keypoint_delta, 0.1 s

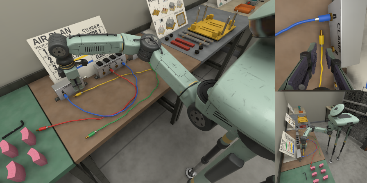R -324 525 527, -9 99 13, -56 -16 81, 20. Base. Camera 608, -2 74 67, 100 2 0

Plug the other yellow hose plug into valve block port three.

R500510502497501500498500500 B500500500
